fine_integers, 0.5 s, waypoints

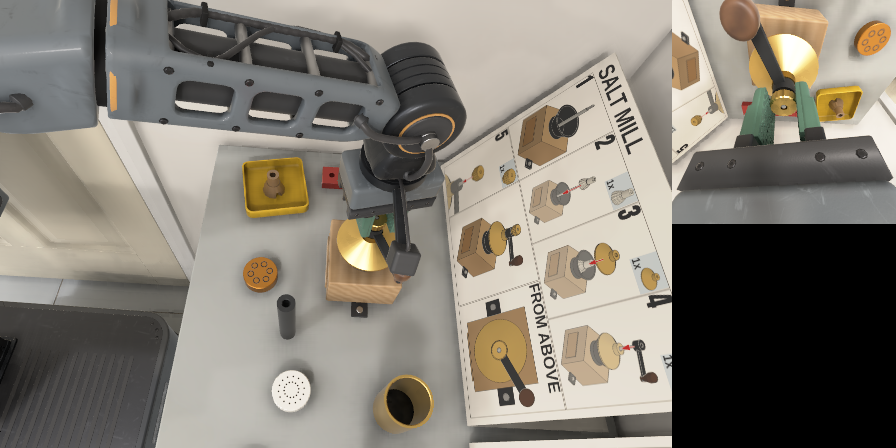R 669 159 927, 0 -1 -100, -96 -27 0, 25. Camera 596 -111 1380, 5 49 -87, 100 5 8
66867,15944,92719,25039,-18896,39,2471

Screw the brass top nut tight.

66871,15949,92892,24891,-19081,33,8776
